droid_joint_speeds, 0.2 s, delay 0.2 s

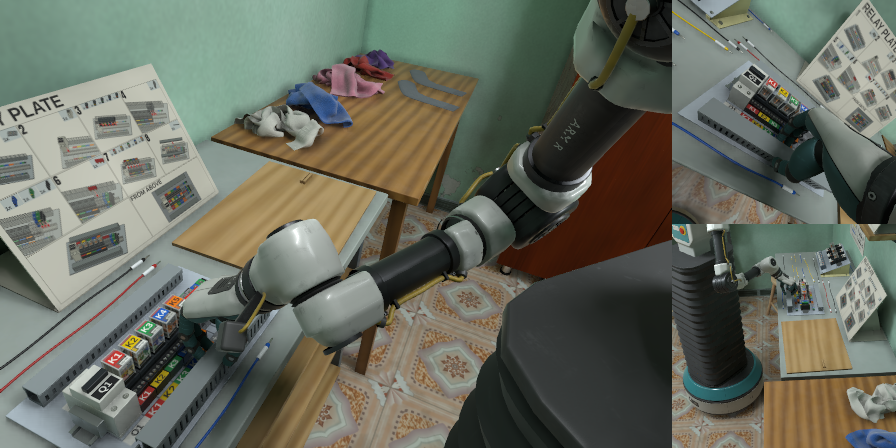R joints -29 25 116 -12 -67 66, 279 -395 837, 0 0 -100, 68 -73 0, 24, tips 15 28 124, 23 67 125, 6 66 125, -10 42 56, -22 42 51. Torso joints 441. Base. Camera 340 -16 1322, -41 -71 -57, -90 43 11

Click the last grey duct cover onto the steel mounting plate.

[0.00, 0.00, 0.00, 0.00, 0.00, 0.00, 0.91, 0.000, 0.000, 0.000, 0.000, 0.000, 0.000, 0.000, 0.000, 0.000, 0.000, 0.000, 0.000, 0.000, 0.000, 0.000, 0.000, 0.000, 0.000, 0.00]
